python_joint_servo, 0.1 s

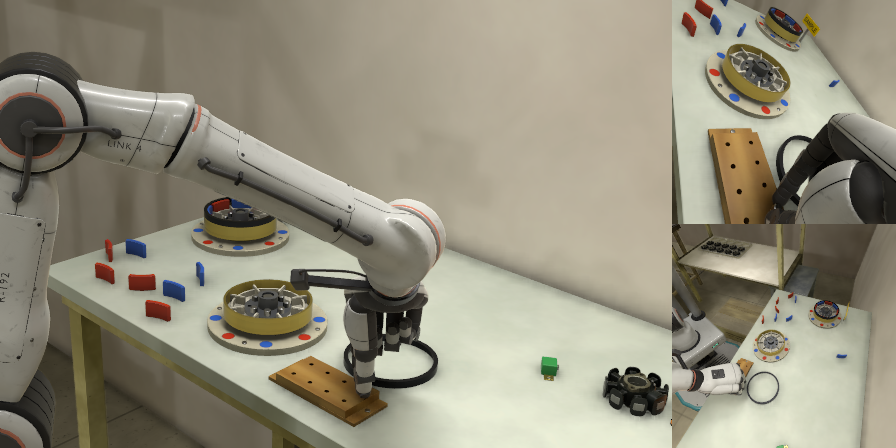R joints 13 5 114 22 72 -120, 531 34 889, 0 0 -100, 40 92 0, 0, tips 21 53 176, 23 80 178, 9 62 99, -14 57 88, -30 57 79. Torso joints 371. Base. Camera 12 -907 1544, 41 83 -37, 90 -43 4
arm.servo_j([0.221, 0.081, 1.983, 0.391, 1.264, -2.097])
arm.gripper.move(0.000)
arm.move_thumb(0.021, 0.053, 0.176)
arm.move_index(0.023, 0.080, 0.178)
arm.move_middle(0.009, 0.062, 0.099)
arm.move_ring(-0.014, 0.057, 0.088)
arm.move_little(-0.030, 0.057, 0.079)
torso.move(0.371)
base.move(0.000, 0.000, 0.000)

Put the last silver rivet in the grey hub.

arm.servo_j([0.218, 0.064, 1.960, 0.366, 1.297, -2.077])
arm.move_thumb(0.022, 0.065, 0.173)
arm.move_index(0.025, 0.069, 0.174)
arm.move_middle(0.009, 0.062, 0.095)
arm.move_ring(-0.014, 0.058, 0.084)
arm.move_little(-0.030, 0.058, 0.076)
